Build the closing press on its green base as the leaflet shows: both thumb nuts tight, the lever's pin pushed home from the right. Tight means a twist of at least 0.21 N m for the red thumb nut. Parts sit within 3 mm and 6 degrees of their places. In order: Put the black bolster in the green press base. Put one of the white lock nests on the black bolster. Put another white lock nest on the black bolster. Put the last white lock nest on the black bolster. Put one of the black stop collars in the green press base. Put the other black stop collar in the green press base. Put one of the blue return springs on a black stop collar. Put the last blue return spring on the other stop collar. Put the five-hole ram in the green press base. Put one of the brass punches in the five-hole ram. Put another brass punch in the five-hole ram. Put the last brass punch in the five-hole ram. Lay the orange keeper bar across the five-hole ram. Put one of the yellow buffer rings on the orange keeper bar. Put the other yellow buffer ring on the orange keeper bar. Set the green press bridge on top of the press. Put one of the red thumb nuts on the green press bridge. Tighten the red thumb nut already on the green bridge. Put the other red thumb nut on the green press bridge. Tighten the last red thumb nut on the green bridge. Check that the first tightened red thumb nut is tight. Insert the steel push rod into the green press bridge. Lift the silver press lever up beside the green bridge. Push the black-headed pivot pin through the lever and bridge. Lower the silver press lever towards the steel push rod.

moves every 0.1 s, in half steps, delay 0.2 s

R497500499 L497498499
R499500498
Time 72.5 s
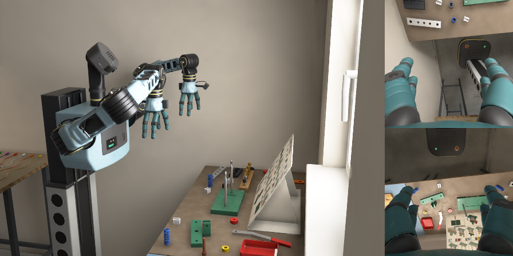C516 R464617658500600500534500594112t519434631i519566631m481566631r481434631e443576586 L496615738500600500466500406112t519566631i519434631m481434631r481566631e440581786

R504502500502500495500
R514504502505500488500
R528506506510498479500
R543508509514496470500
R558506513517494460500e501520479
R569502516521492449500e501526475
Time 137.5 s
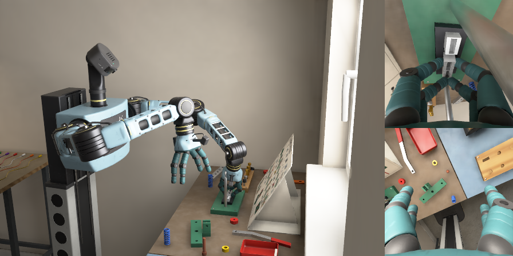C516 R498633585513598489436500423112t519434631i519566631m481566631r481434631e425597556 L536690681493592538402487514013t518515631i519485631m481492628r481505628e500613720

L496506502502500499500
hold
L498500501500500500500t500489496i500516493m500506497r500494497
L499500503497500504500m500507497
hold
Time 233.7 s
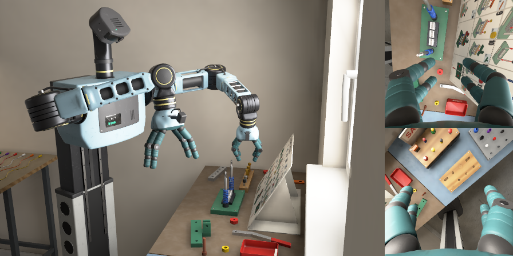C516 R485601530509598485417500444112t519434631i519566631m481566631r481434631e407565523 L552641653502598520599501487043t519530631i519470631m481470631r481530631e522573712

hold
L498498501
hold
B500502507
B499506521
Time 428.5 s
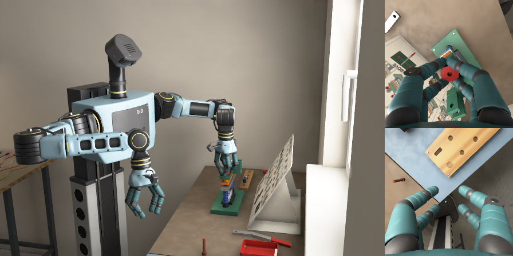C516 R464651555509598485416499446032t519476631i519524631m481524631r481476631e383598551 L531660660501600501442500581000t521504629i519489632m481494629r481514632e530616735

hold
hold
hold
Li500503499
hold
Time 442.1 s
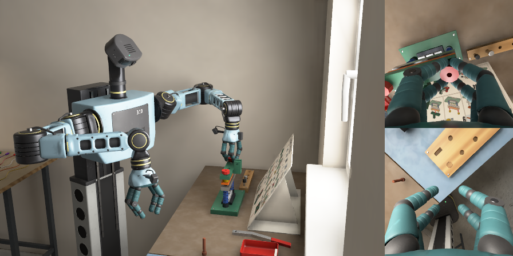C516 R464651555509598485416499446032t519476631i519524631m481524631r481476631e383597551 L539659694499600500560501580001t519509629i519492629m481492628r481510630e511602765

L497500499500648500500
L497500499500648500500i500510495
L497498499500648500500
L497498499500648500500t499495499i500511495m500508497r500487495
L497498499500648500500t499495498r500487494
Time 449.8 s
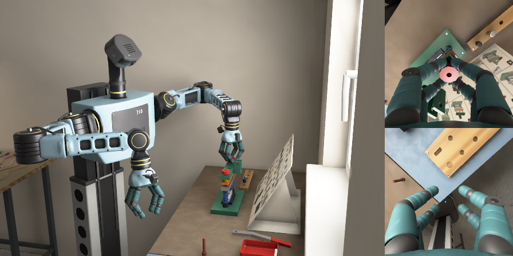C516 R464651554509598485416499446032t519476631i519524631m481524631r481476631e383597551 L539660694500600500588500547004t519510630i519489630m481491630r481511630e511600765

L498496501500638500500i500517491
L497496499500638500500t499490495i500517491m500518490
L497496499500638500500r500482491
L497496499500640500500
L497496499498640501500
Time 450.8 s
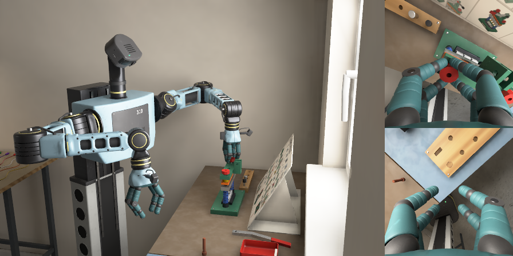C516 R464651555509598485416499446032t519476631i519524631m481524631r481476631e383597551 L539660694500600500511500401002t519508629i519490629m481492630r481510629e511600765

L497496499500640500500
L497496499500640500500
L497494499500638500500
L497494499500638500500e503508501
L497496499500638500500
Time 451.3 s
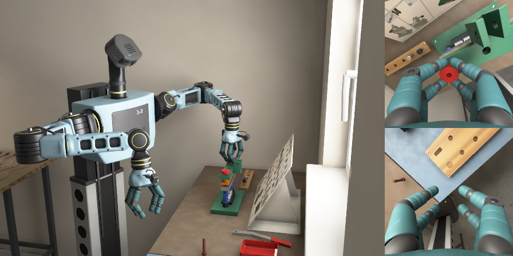C516 R464651555509598485416499446032t519476631i519524631m481524631r481476631e383597551 L540660694500600501424500435002t519508629i519490629m481492630r481510630e511600765

L497496499500640500500
L497494499500640500500
L497494499498640501500
L496494500498638501500
L496494500500616500500
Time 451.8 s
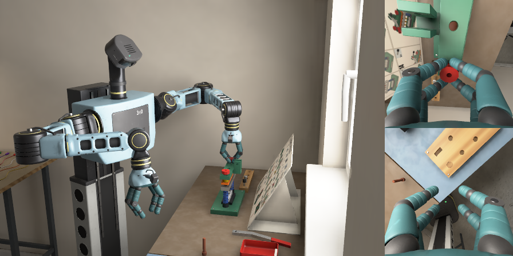C516 R464651555509598485416499446032t519476631i519524631m481524631r481476631e383598551 L540660694500600501403500526002t519508629i519490629m481492630r481510630e511601765

L496494500500574500500
hold
Lt499492496i500514493m500515492r500485492
Lt499491496i500516492m500517491r500483492
Lt499494498i500511495m500512494r500488495
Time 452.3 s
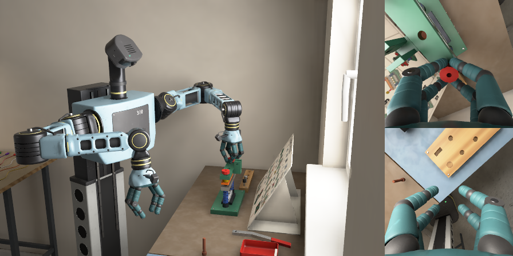C516 R464651555509598485416499446032t519476631i519524631m481524631r481476631e383598551 L540660694500600500436500576002t519508629i519490629m481492630r481510630e511600765

Li500512494r500488494
L496496500500498500500t499498499i500506497m500507497r500493497
L496496500500496500500t499506501i500496500m500495500r500503500
Lt499512501i500489501m500488501r500511501
L496496500500488500500t499512501i500488501m500487501r500512501
L497496499500452500500t500510501i500488502m500487501r500512501
L497498499500412500500t500504500i500495501m500493500r500505500
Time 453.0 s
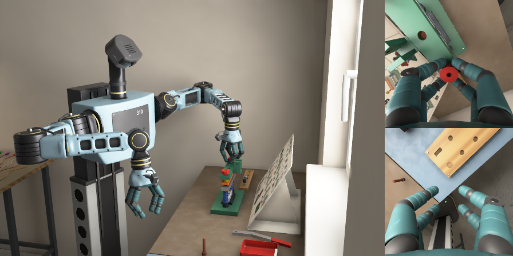C516 R464651555509598485416499446032t519476631i519524631m481524631r481476631e383598551 L540660694500600500435500576011t519514630i519487630m481488630r481513630e511600765

L500500500500380500500t500501500m500498500
L498500501500362500500t500499500i500501500m500501500r500499500
L498500501500354500500
L496500502500352500500
L498500501502350499500
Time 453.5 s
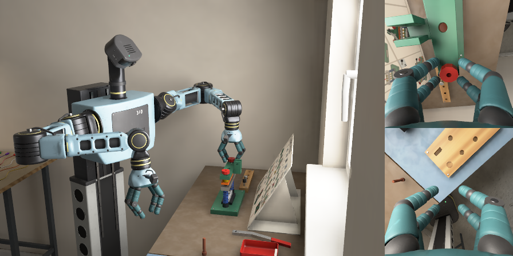C516 R464651554509598485416499446032t519476631i519524631m481524631r481476631e383598551 L539659694500600500402500517029t518523631i519477631m481477631r481523631e511601765

L498500501502350499500
L498498501502350499500
L498498501499350498500
L498498501499350498500
L498498501499350498500
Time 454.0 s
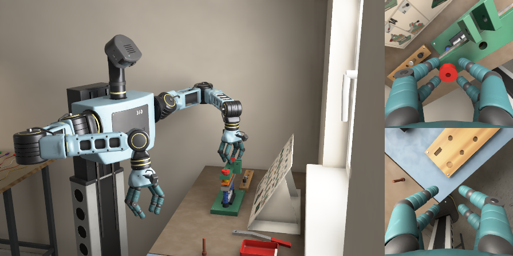C516 R464651554509598485416499446032t519476631i519524631m481524631r481476631e383598551 L539660694499600501428500431028t518522631i519478631m481478631r481522631e511601765

L498500501500350500500
L498500501500350500500
L498500501500350500500
L496498502500350500500
L496498502500350500500
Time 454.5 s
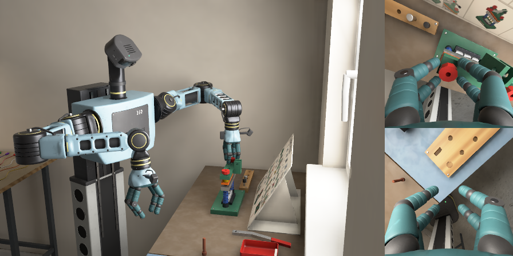C516 R464651554509598485416499446032t519476631i519524631m481524631r481476631e383598551 L539660694500600500525500403028t518522631i519478631m481478631r481522631e511600765

L496498502500348500500
L498500501500350500500
L498500501500350500500
L498500501500350500500
L498498501500350500500
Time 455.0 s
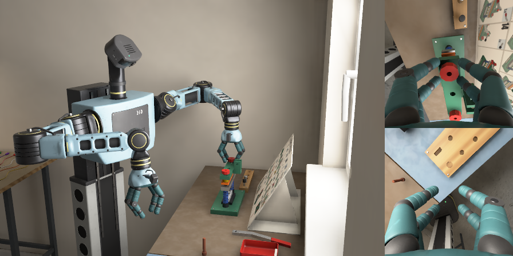C516 R464651554509598485416499446032t519476631i519524631m481524631r481476631e383598551 L539660694500600500599500484028t518522631i519478631m481478631r481522631e511599765

L498498501500350500500
L498500501500350500500
L498500501500350500500
L498500501500356500500
L498500501498396501500
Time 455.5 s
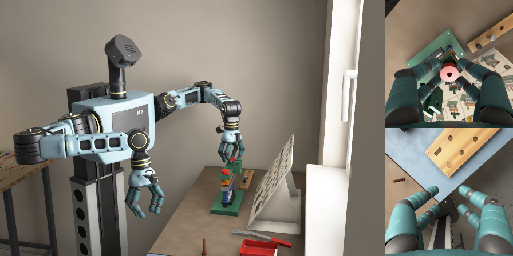C516 R464651554509598485416499446032t519476631i519524631m481524631r481476631e383598551 L539660694501600500571500571028t518522631i519478631m481478631r481522631e511600765

L498498501498440501500
hold
L498498501500492500500
hold
hold
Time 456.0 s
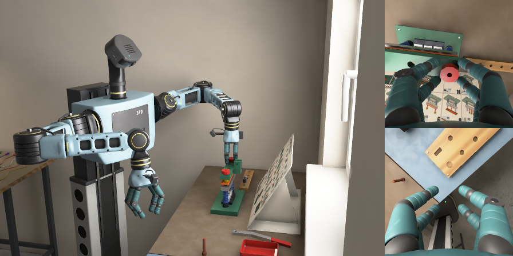C516 R464651554509598485416499446032t519476631i519524631m481524631r481476631e383598551 L539660694500600500512500599028t518522631i519478631m481478631r481522631e511599765

hold
L498500501500502500500t500495500i500505500m500505500r500495500
L496500502500504500500
L498500501500506500500t500495500i500505500m500505500r500495500
L498498501500514500500t500495500i500505500m500505500r500495500
L498498501500548500500t500495500i500505500m500505500r500495500
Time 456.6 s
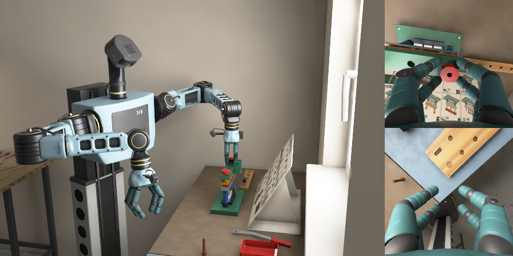C516 R464651554509598485416499446032t519476631i519524631m481524631r481476631e383598551 L539660694500600500512500599022t518519631i519481631m481481631r481519631e511600765

L498498501500588500500t500495500i500505500m500505500r500495500
L498500501500616500500t500498500i500505500m500505500r500495500
L498500501500630500500t500497499i500505498m500504498r500495498
L498498501500636500500t500493496i500512494m500512494r500487494
L498498501500638500500t500488494i500519490m500519490r500480490
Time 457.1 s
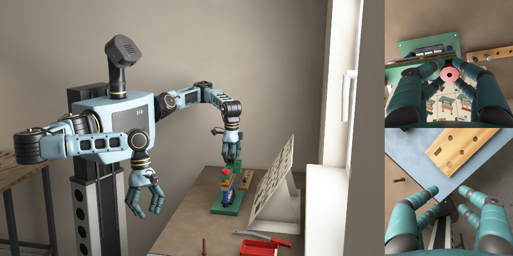C516 R464651555509598485416499446032t519476631i519524631m481524631r481476631e383598551 L539660694500600500549500587009t519512631i519487631m481487631r481514632e511600765

L498498501500640500500t500488494m500519490r500480489
L498496501499638498500i500518491m500518491r500481490
L497496499499638498500
L497496499500638500500
L497496499500640500500
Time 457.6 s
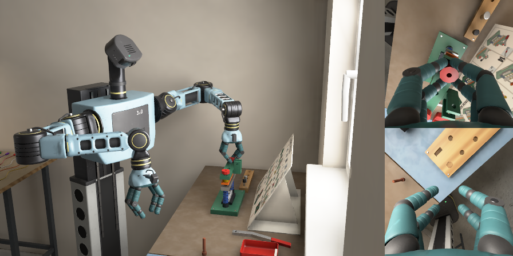C516 R464651555509598485416499446032t519476631i519524631m481524631r481476631e383598551 L539660694500600500600500500001t519509629i519491629m481491629r481510630e511599765

L497496499500640500500
L497496499500640500500
L497496499500638500500
L497496499500638500500
L497496499498638501500
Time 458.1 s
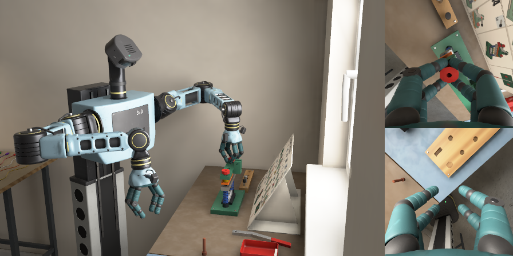C516 R464651555509598485416499446032t519476631i519524631m481524631r481476631e383598551 L539660694500600500564501423001t520508629i519491629m481491629r481510630e511600765

L497496499498640501500
L497496499498640501500
L497496499500640500500
L497494499500638500500
L497494499500638500500
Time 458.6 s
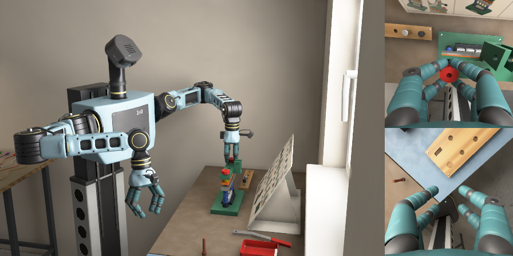C516 R464651555509598485416499446032t519476631i519524631m481524631r481476631e383598551 L540660694499600500473500404001t519508629i519491629m481491629r481510630e511600765

L497494499498638501500
L496494500498638501500
L496494500500640500500
L496494500500640500500e503508501
L496494500500640500500
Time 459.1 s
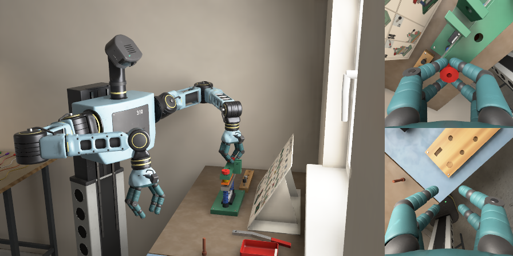C516 R464651555509598485416499446032t519476631i519524631m481524631r481476631e383598551 L540660694500600500405500468001t520508629i519491629m481491629r481510630e511600765

L496494500500638500500
L496494500500632500500
L496494500500596500500
hold
L496494500500522500500
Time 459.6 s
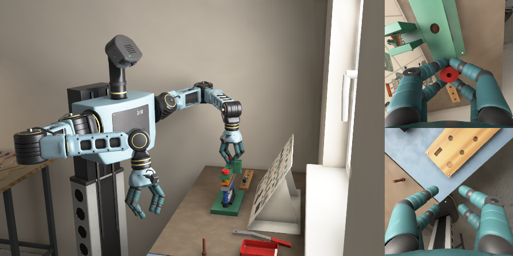C516 R464651555509598485416499446032t519476631i519524631m481524631r481476631e383598551 L540660694500600500425500566001t520508629i519491629m481491629r481510630e511600765

hold
hold
hold
hold
L496494500500498500500t499493497i500514493m500514493r500484493
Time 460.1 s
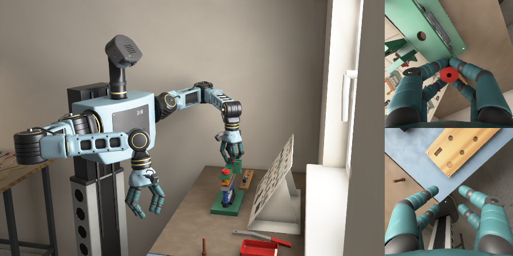C516 R464651555509598485416499446032t519476631i519524631m481524631r481476631e383598551 L540660694500600500436500577001t520508629i519491629m481491629r481510630e511600765

L496494500500496500500t499501499i500504497m500504497r500495497
L496494500500494500500t499510502i500492501m500492501r500507501
L496494500500488500500t499513502i500487502m500488502r500511501
L496496502500454500500t499513502i500486502m500487502r500512501
L498498501500414500500t500508501i500490501m500488501
L498500501500380500500t500502500i500496500m500495500r500504500
